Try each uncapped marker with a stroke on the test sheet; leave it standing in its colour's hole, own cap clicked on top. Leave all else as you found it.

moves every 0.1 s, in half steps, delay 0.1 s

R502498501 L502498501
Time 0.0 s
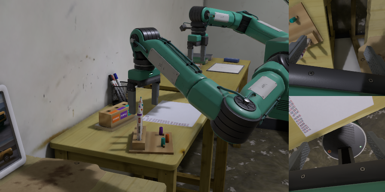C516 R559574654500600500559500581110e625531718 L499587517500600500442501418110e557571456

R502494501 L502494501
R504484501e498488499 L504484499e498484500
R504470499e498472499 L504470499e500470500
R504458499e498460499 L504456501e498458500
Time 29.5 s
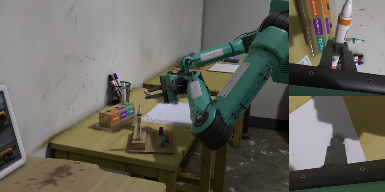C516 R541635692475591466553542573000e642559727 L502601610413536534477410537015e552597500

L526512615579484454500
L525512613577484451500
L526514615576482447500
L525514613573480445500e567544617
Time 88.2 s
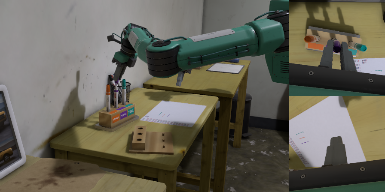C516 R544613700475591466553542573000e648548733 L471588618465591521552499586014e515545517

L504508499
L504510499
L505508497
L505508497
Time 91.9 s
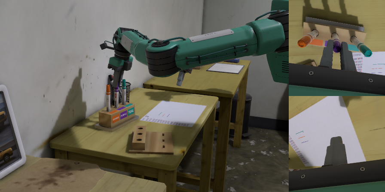C516 R545613700475591466553542573000e648549732 L470595619482597513552499585014e514547525

L498502499500500498500
R496502499 L499502496
L498504499500500498500
hold
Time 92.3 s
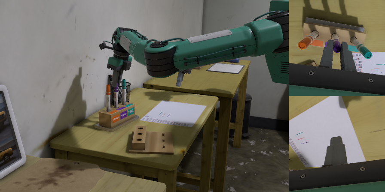C516 R543614700475591466553542573000e648549732 L469595619483598512552498585014e513547525

hold
hold
hold
L502498500
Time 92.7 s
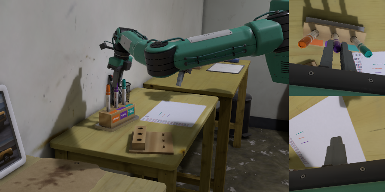C516 R544613700475591466553542573000e648549733 L470595619482598512552499585014e513547525

hold
hold
hold
R502498500500500500540 L501500498500500500526
R502498500
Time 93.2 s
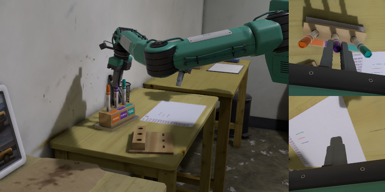C516 R544614700475591466553542573000e648549733 L470595619482598512552499585014e513547525

hold
hold
L502494500
L504478499
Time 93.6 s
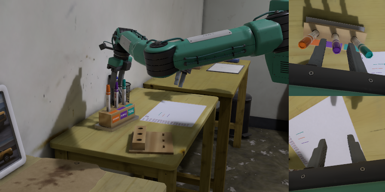C516 R544614700475591466553542573040e648549733 L470596619483598512552499585040e513547525

L507458496
L521438487
L539428474
L548438470500500498500
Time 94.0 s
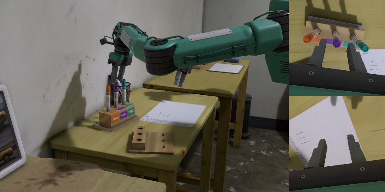C516 R544614700475591466553542573040e648549733 L471589618483598512552499585040e513544524

L545460473
L529482483
L513494493
L504498499
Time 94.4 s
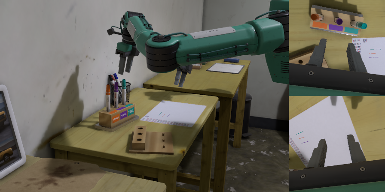C516 R544613700475591466553542573040e648549733 L479579612483598512552498585040e514541517

hold
hold
hold
hold
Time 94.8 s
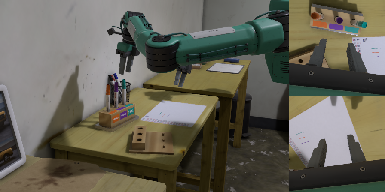C516 R544614700475591466553542573040e648549733 L479579613484598512552498585040e514541517

hold
hold
hold
hold
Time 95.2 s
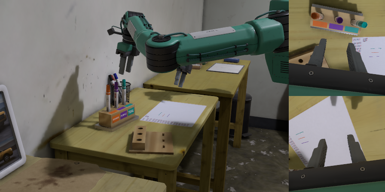C516 R544614700475591466553542573040e648549733 L479579613484598512552498585040e514541517

hold
hold
hold
hold
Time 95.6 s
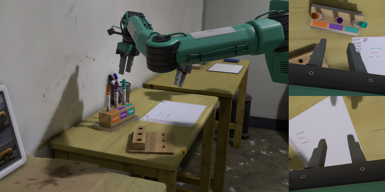C516 R544614700475591466553542573040e648549733 L479579613484598512552498585040e514541517

done
